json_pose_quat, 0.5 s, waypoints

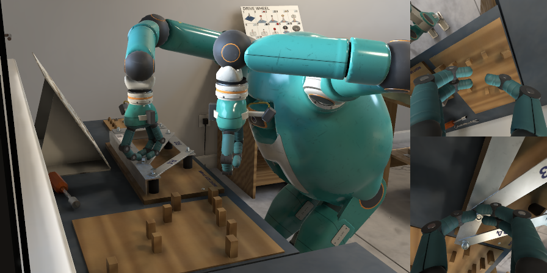R 518 76 58, 0 0 -100, -91 -40 0, 3, tips 0 -12 129, 12 4 128, -12 12 131. L 429 402 137, 0 -1 -100, 51 86 -1, 19, tips 0 19 129, 12 -18 131, -12 -17 130. Base. Camera 830 1262 504, -36 -88 -30, -93 37 1
{"right": {"position": [0.518, 0.076, 0.058], "rotation": [0.002, -0.838, 0.546, -0.001], "gripper": 0.003, "thumb": [0.000, -0.012, 0.129], "index": [0.012, 0.004, 0.128], "middle": [-0.012, 0.012, 0.131]}, "left": {"position": [0.429, 0.402, 0.137], "rotation": [0.001, 0.265, 0.964, -0.005], "gripper": 0.019, "thumb": [0.000, 0.019, 0.129], "index": [0.012, -0.018, 0.131], "middle": [-0.012, -0.017, 0.130]}, "base": [0.000, 0.000, 0.000]}

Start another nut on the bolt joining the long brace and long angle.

{"right": {"position": [0.511, 0.078, 0.058], "rotation": [0.002, -0.459, 0.888, -0.002], "gripper": 0.000, "thumb": [0.000, -0.007, 0.127], "middle": [-0.012, 0.005, 0.127]}, "left": {"position": [0.430, 0.402, 0.137], "rotation": [0.002, 0.261, 0.965, -0.005], "middle": [-0.012, -0.018, 0.131]}}
